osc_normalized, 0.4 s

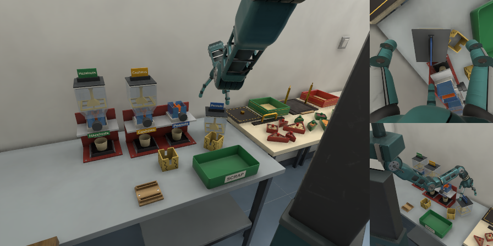R 450 -412 236, 0 0 -100, -19 98 1, 148, tips 0 -85 152, 73 42 152, -73 42 153. Base. Camera -94 402 611, 60 -64 -49, -71 -70 4

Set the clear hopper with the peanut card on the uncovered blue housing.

[-0.010, -0.015, -0.067, 0.000, 0.000, 0.000, -1.00, 0.000, 0.000, 0.000, 0.000, 0.000, 0.000, 0.000, 0.000, 0.000, 0.000, 0.000, 0.000]
